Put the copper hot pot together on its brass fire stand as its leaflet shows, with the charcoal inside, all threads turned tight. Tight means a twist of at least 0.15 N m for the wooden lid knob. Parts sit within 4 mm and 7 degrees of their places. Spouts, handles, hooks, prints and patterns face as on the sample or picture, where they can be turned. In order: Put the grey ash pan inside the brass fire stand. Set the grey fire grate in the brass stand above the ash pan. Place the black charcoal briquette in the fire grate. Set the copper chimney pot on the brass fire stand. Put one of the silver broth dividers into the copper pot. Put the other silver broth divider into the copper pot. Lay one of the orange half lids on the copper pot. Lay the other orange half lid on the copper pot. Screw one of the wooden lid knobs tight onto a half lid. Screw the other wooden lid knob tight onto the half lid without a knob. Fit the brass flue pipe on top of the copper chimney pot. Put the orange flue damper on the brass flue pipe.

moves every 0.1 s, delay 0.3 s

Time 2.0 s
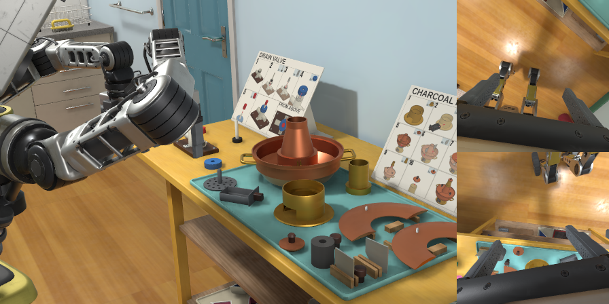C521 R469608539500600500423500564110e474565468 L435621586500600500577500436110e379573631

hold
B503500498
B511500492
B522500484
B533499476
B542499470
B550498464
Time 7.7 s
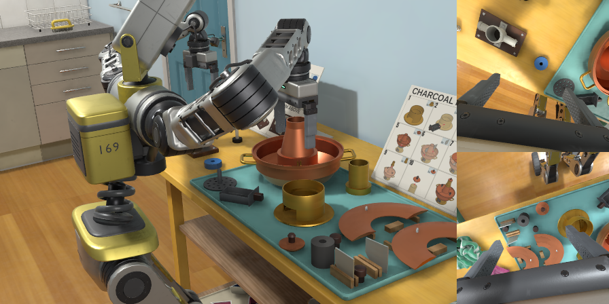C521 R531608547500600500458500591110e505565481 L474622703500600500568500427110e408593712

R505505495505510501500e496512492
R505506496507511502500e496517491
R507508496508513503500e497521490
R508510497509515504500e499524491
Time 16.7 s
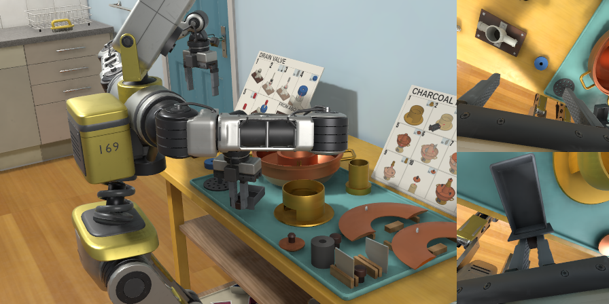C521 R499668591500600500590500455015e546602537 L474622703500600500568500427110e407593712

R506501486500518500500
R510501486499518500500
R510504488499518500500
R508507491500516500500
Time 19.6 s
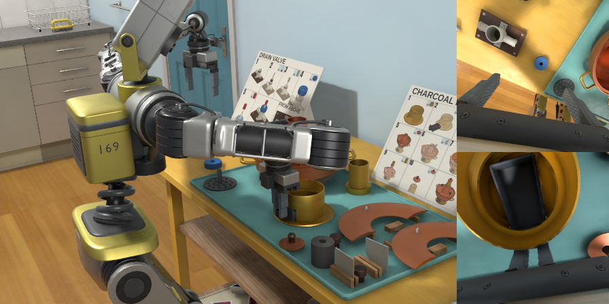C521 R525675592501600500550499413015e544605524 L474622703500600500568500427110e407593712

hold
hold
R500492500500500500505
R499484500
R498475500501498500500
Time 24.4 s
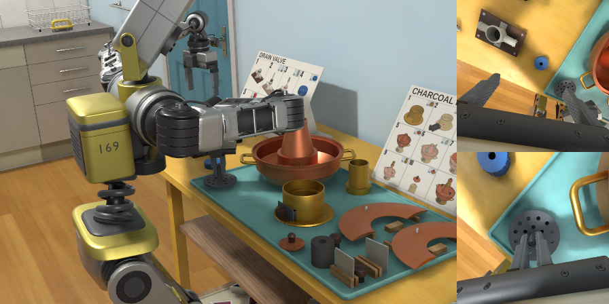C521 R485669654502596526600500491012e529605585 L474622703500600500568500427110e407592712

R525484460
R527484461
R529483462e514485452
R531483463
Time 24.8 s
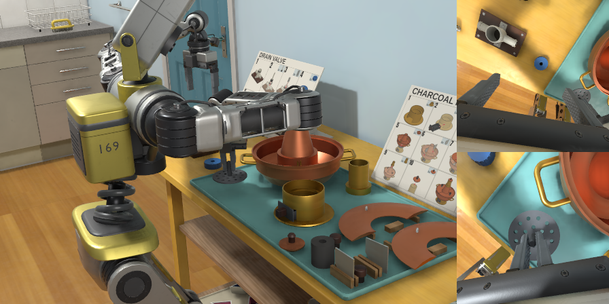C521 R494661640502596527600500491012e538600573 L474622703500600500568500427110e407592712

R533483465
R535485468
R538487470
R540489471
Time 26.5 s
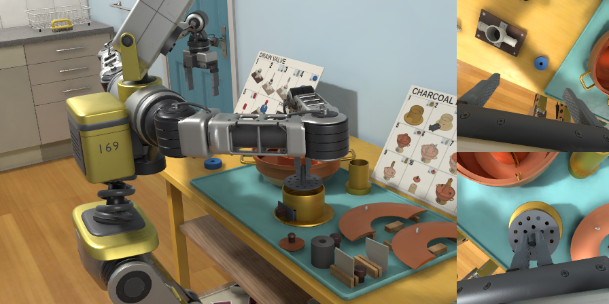C521 R540651601502596526600500491012e542596515 L474622703500600500568500427110e407592712

R500510500
R500511500
R500512500
R500511500
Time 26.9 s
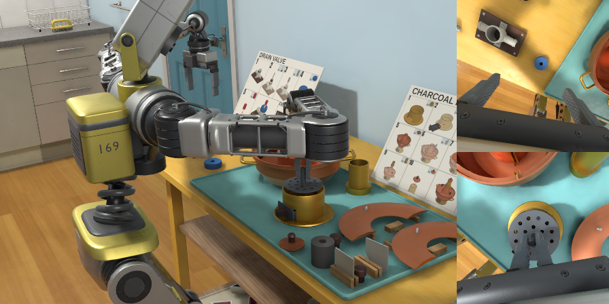C521 R540654601502596526600500491012e542596515 L474622703500600500568500427110e407592712

R500509500
R500507500
R500504500
R500502500
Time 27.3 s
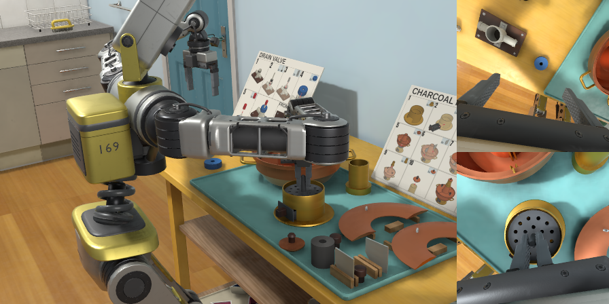C521 R541659601502597526600500491012e542598515 L474622703500600500568500427110e407593712

R500501500
hold
hold
R500500500
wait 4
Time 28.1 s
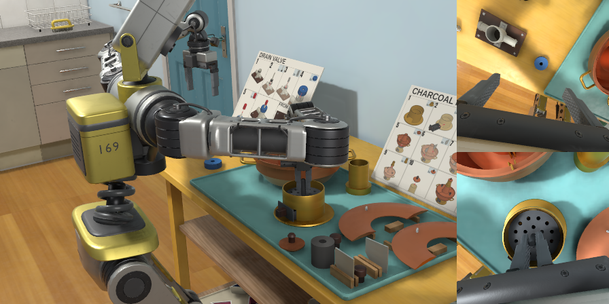C521 R541661601502596526600500491012e542599515 L474622703500600500568500427110e407593712

hold
hold
hold
R500500500500500500519
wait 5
R499492497
R499483494
R499473490499500500500
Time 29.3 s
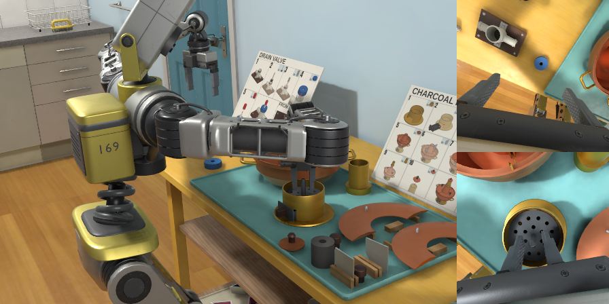C521 R541661601502596526600500491031e542599515 L474622703500600500568500427110e407593712

R499470485498500501500
R501478472497500501500
R501491459495500501500
R502500450494500501500
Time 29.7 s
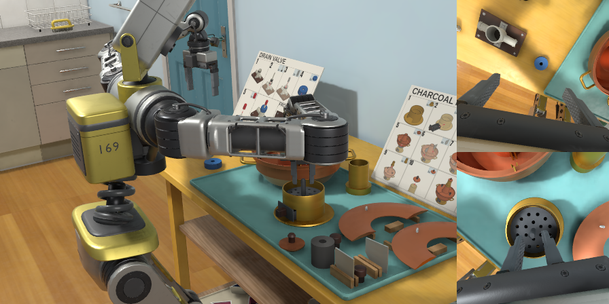C521 R540654599503597526600500491031e541596513 L474622703500600500568500427110e407593712

R502505446493500501500
R502508445493500501500
R502509445493500501500
R502510445493500501500
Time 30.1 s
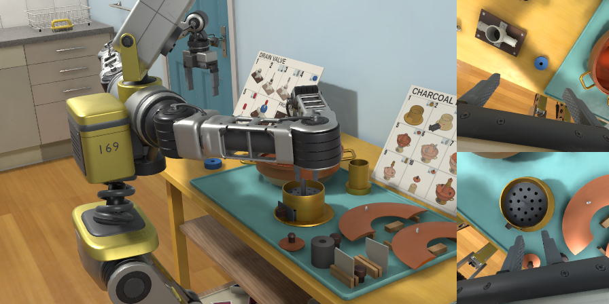C521 R541648582502598519600500491031e535594500 L474622703500600500568500427110e407593712

R502511445493500501500
R502514450493500500500
R502516458494500500500
R501517474496500501500
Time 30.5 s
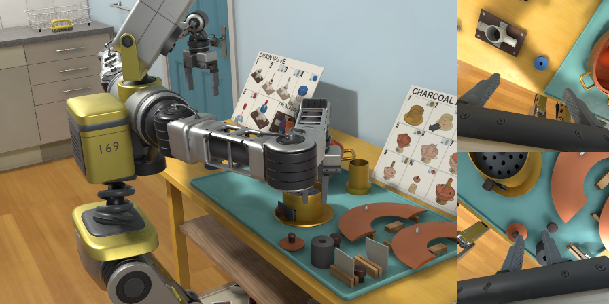C521 R543652558501600510600500491031e521597484 L474622703500600500568500427110e407593712

R501516489497500500500
R500510497
hold
R500500500
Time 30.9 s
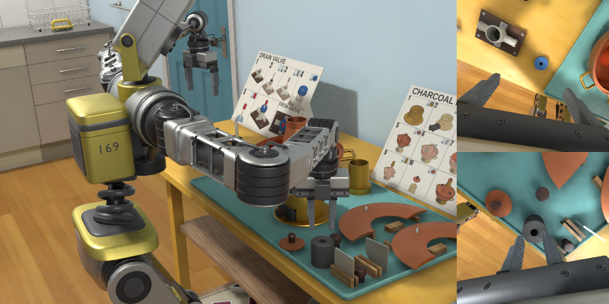C521 R544659540500600502600500491031e511598475 L474621703500600500568500427110e407593712

hold
hold
hold
R500500500500500500540
R500500500500500500540
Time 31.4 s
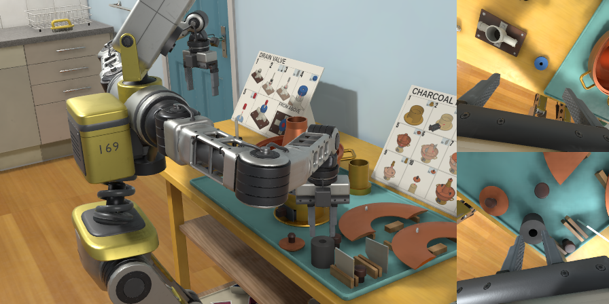C521 R544661539500600500600500491031e511599476 L474622703500600500568500427110e407593712

R500500500500500500525
hold
hold
hold
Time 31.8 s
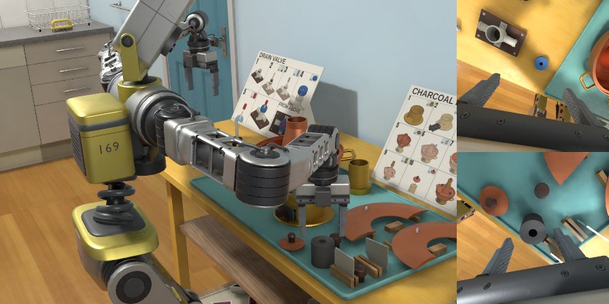C521 R544661539500600500600500491077e511599476 L474622703500600500568500427110e407593712

R500503500
R500508500
R500515500
R501521501
R501522501
R500517500
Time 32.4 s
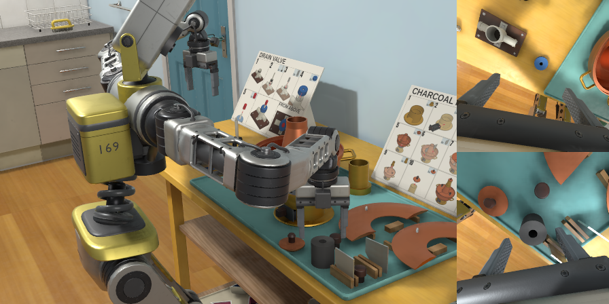C521 R544663539500600500600500491077e511599476 L474622703500600500568500427110e407593712

R500509500
R500503500
hold
hold
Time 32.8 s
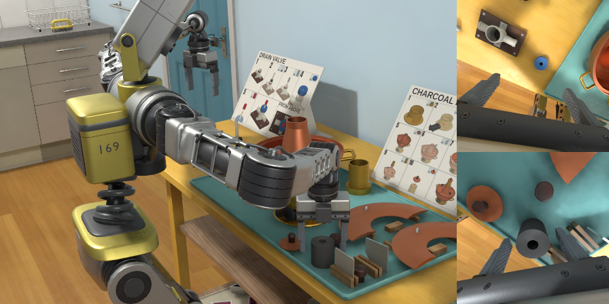C521 R544672540500600500600500491077e512600477 L474622703500600500568500427110e407593712

R500500500500500501469
hold
R500500500500500500500
hold
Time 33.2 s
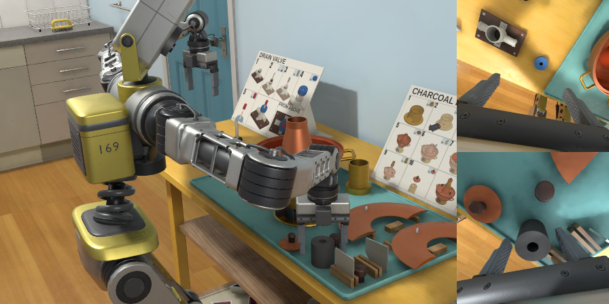C521 R544672540500600500600500491074e513600477 L474622703500600500568500427110e407593712

hold
R500500500500500500495
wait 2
R500492500
R500483503
R499475515
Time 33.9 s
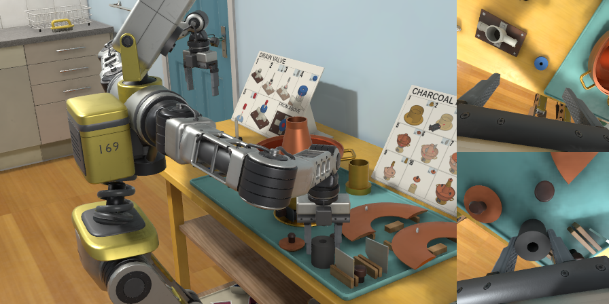C521 R544672540500600500600500491050e513600477 L474622703500600500568500427110e407593712

R499472529e521493514 Le500500499
R499472540
R499473546
R498476549
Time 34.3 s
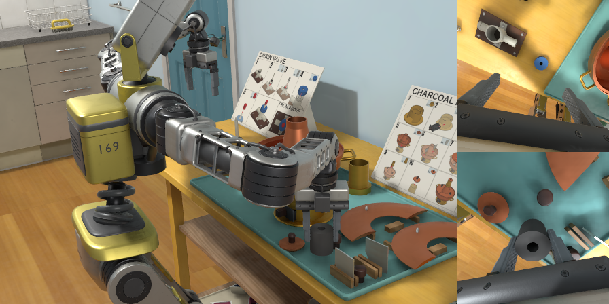C521 R544664544500600500600500491050e514599478 L474621703500600500568500427110e407593712

R499478551
R499479551
R499479551e527485545
R498480552
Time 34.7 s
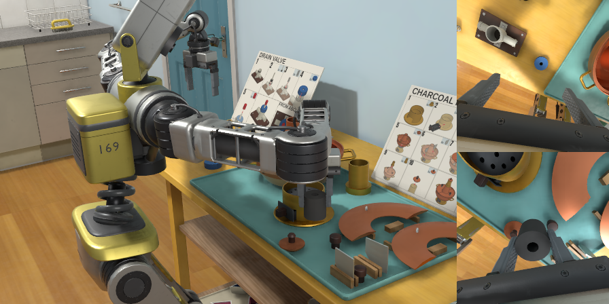C521 R543653564500600500600500491050e528596491 L474622703500600500568500427110e407593712

R498482551
R499488545
R499494537
R499503523
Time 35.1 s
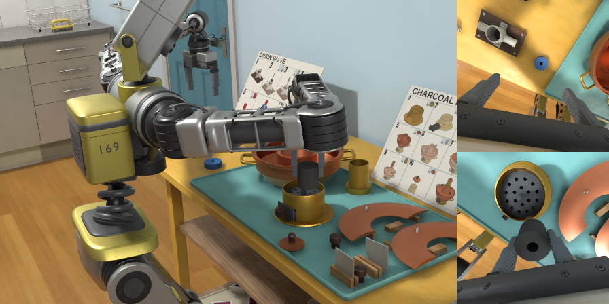C521 R541644587500600500600500491050e541590512 L474622703500600500568500427110e407593712

R500510510
R501508502
R500503500
hold
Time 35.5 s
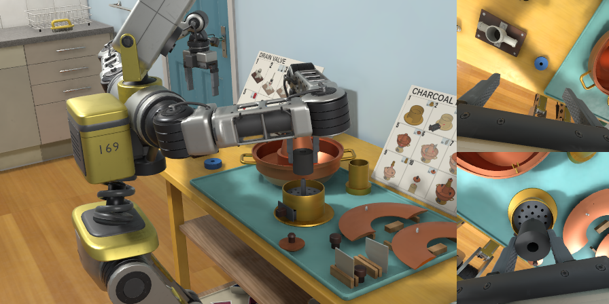C521 R540643600500600500600500491050e545588528 L474622703500600500568500427110e407593712

hold
R500502500
R499505499
R499511499
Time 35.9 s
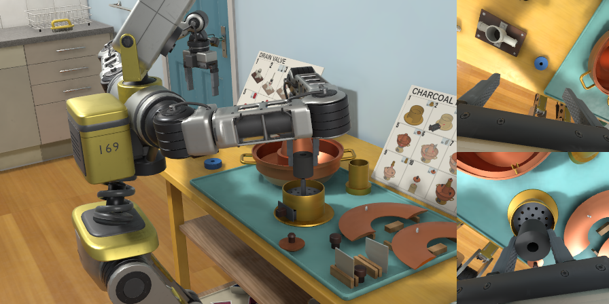C521 R541645601500600500600500491050e545589529 L474622703500600500568500427110e407593712

R499516500
R500520500
R500520500
R500518500
